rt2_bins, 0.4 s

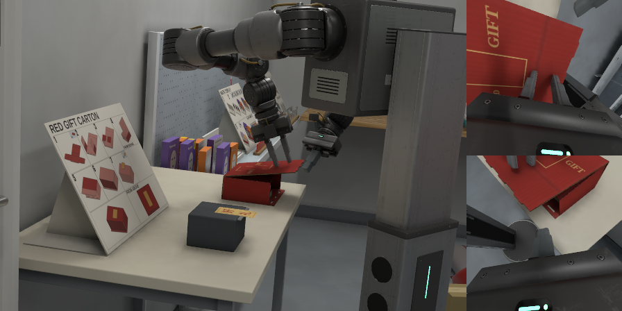R 368 -123 72, -9 70 -71, 99 15 1, 0. L 335 19 113, -29 -26 -92, -73 -56 39, 29. Base. Camera -1063 1398 506, 75 -64 -20, -64 -77 7

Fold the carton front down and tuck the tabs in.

0 122 159 160 112 126 131 254 137 134 107 131 125 128 240 128 128 128
